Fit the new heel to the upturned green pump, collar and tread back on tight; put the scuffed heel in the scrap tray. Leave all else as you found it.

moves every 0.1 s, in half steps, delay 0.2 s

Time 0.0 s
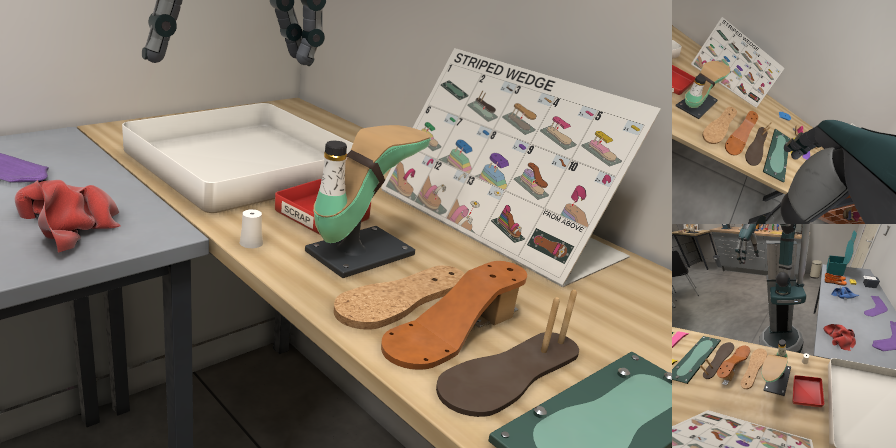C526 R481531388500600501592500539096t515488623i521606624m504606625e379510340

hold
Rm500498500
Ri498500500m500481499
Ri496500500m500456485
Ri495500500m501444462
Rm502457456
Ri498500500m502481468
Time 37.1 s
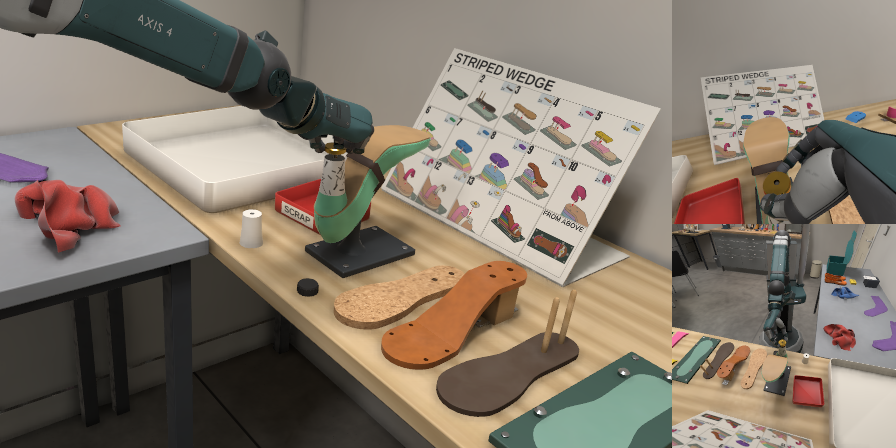C526 R507583483495571570600500507016t515524624i516567625m506544567e424521380

R485484453500504500500
R481522436500506500500
R481562431500506500500m500501498
R483590443
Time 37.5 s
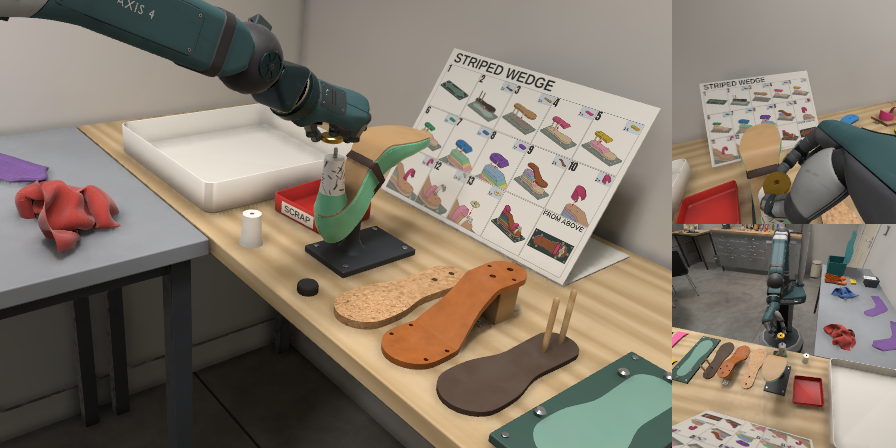C526 R504581475496571571600500505016t515524624i516567625m506544564e420517374

R487602457500504500500
R492608469
R494608476499502502500
R496598483
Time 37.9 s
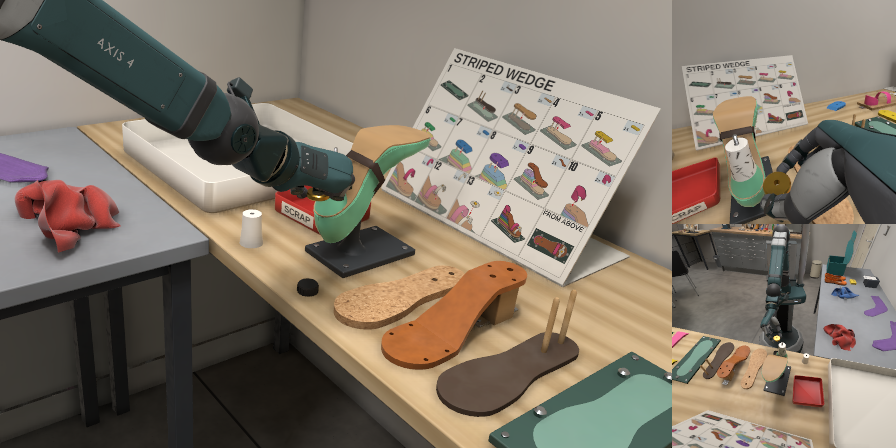C526 R501598466499570571600500502017t515524624i516567625m506545563e420516372

R498586487
R498572493
R498562496500500500500
R500546497
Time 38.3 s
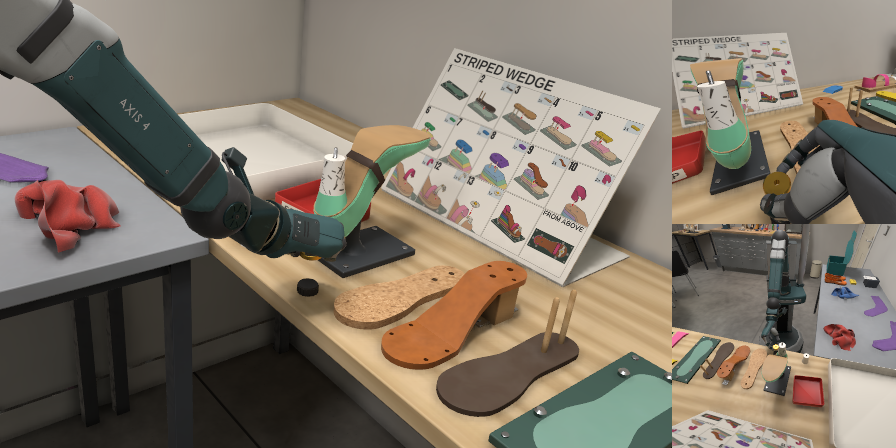C526 R500618463499571571600500502017t515524624i516567625m506545563e426521378

R501532498
R500516500
hold
hold
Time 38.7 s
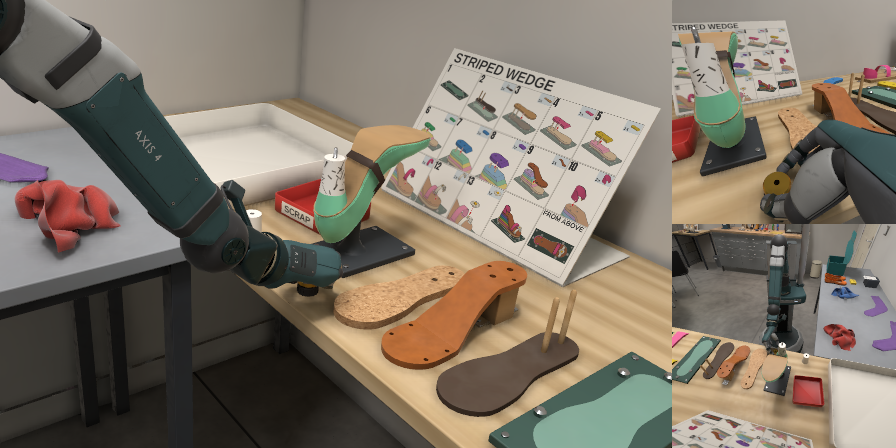C526 R500627462499571571600500502017t515524624i516567625m506545563e431525382

hold
R501500498t501506499i501494499
R501502498t500499500i500499500
R500500500t500498500i500502500
Rt500496500i500504500
R500498500t500490500i500512500m500499503
R501494498t500488500i500514500m500499506
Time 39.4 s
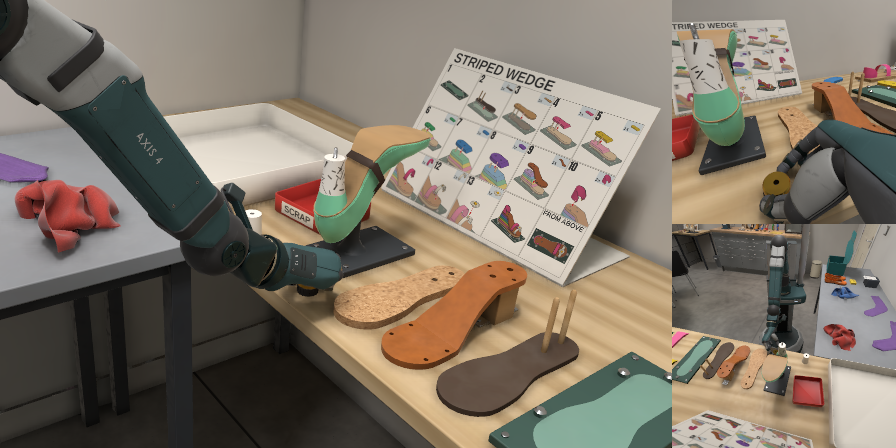C526 R500627462499571571600500501019t515522624i516568626m506545563e431526383

R500484494t500492500i500510500
R501468490500502500500m500500506
R504446495503502500500m500500506
R506428505
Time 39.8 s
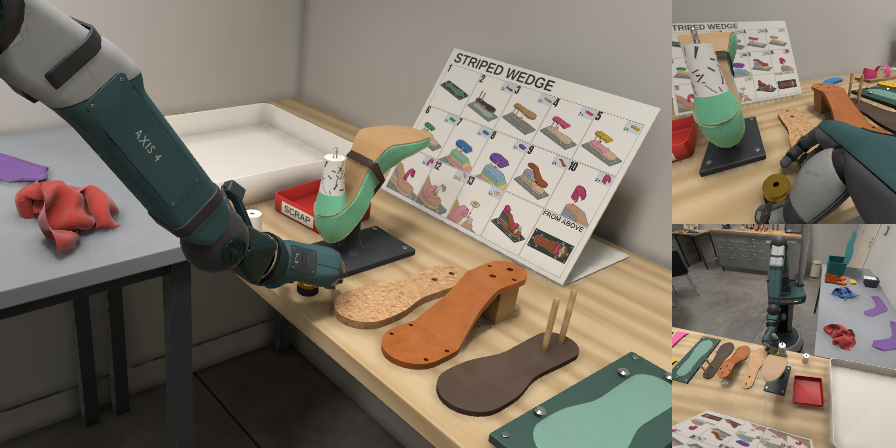C526 R500625462499571571600500501036t515512624i515582626m506543568e429524381

R510416519503500500500m500500503
R514410530504500501500
R515408534504500501500
R515408534506500500500
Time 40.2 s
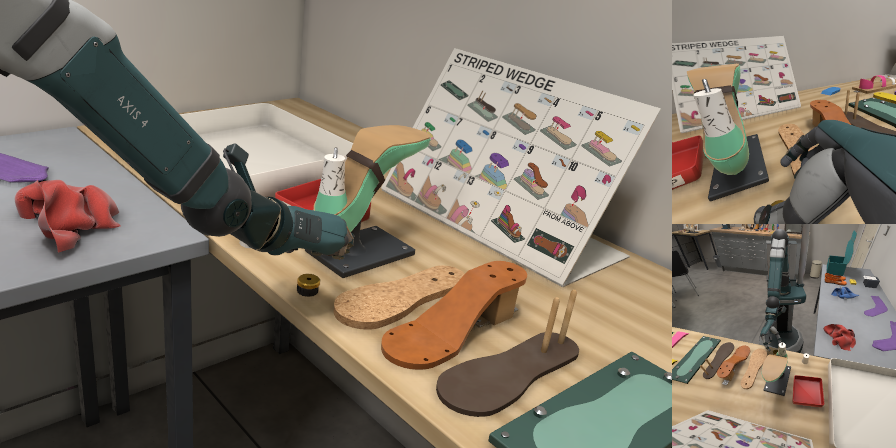C526 R502612463500569572600500500036t515511624i515582626m506543573e425520377

R514416530
R512426529503500500500
R511438528503500500500
R508452525503500500500
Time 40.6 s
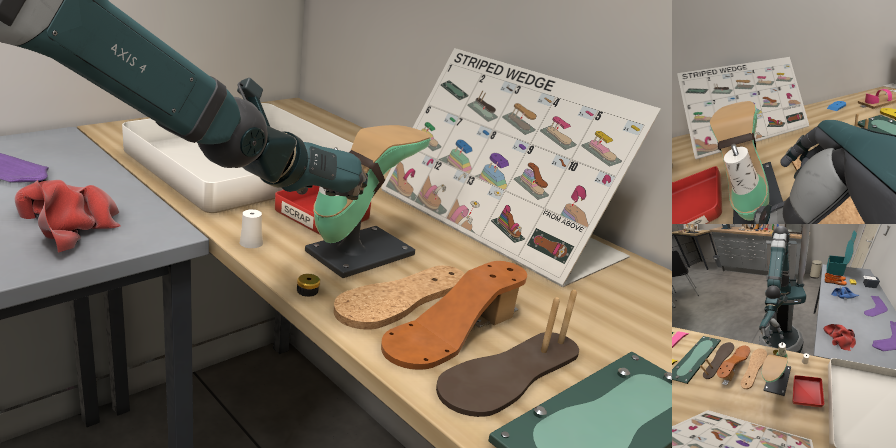C526 R505593470500567574600500500036t515511624i515582626m506543574e421518374

R505482522503498500500
R504508520
R502514513
hold
